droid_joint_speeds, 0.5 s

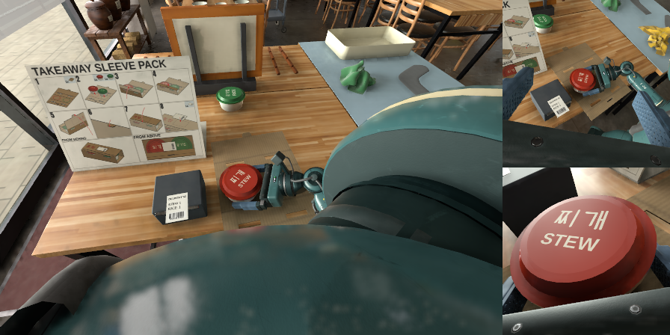R joints -28 -1 24 125 -110 67 -69, 345 -219 20, 70 59 -40, 64 -77 0, 110. L joints 77 44 -19 138 -74 82 27, 280 71 448, 29 -82 -49, -94 -33 0, 110. Torso joints 386. Base. Head -39 52. Camera 88 -47 507, 48 -38 -79, -62 -78 0

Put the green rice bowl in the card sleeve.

[-0.20, 0.05, 0.25, 0.05, 0.29, 0.11, -0.14, 0.00, 0.00, 0.00, 0.00, 0.00, 0.00, 0.00, 0.00, 0.00, 0.001, 0.000, 0.000, 0.000, 0.00, 0.00]
